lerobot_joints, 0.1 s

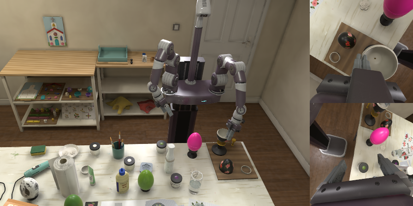R joints 38 0 28 130 47 44 -13, 288 -224 290, 18 51 -84, 87 31 38, 94. L joints 12 6 63 84 53 23 -133, 442 195 181, 26 -27 -93, -93 -33 -17, 6. Torso joints 908. Base. Camera 1679 -464 1407, -80 8 -59, 7 100 5
{"right_j1.pos": 38.4, "right_j2.pos": -0.4, "right_j3.pos": 27.6, "right_j4.pos": 130.4, "right_j5.pos": 47.0, "right_j6.pos": 44.5, "right_j7.pos": -13.3, "right_grip.pos": 100, "left_j1.pos": 11.6, "left_j2.pos": 5.7, "left_j3.pos": 63.3, "left_j4.pos": 84.2, "left_j5.pos": 52.9, "left_j6.pos": 23.2, "left_j7.pos": -132.6, "left_grip.pos": 7, "t1.pos": 908.4, "forward.pos": 0.0, "left.pos": 0.0, "turn_left.pos": 0.0}

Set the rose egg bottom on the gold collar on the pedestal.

{"right_j1.pos": 38.4, "right_j2.pos": -0.4, "right_j3.pos": 27.5, "right_j4.pos": 130.4, "right_j5.pos": 47.0, "right_j6.pos": 44.5, "right_j7.pos": -13.2, "right_grip.pos": 100, "left_j1.pos": 11.5, "left_j2.pos": 5.4, "left_j3.pos": 63.6, "left_j4.pos": 84.4, "left_j5.pos": 53.2, "left_j6.pos": 23.0, "left_j7.pos": -132.8, "left_grip.pos": 6, "t1.pos": 908.3, "forward.pos": 0.0, "left.pos": 0.1, "turn_left.pos": 0.0}
